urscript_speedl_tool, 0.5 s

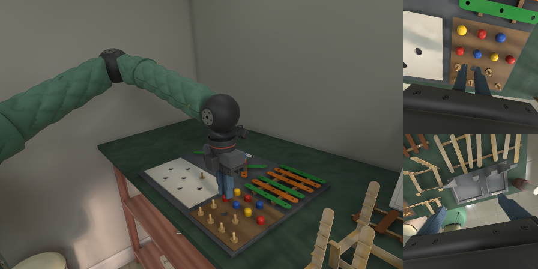R 345 168 148, 0 100 0, 55 0 -84, 110. L 31 356 549, 0 100 0, 55 0 -84, 16. Base. Camera 422, -3 34 94, 100 9 0

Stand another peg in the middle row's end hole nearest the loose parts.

speedl(in_tool([0.000, -0.001, 0.000, 0.00, 0.00, 0.00]), a=5) # right
rq_move(0) # right
speedl(in_tool([-0.023, 0.091, 0.028, 0.00, 0.00, 0.00]), a=5) # left
rq_move(217) # left
set_base([0.000, 0.000, 0.000])
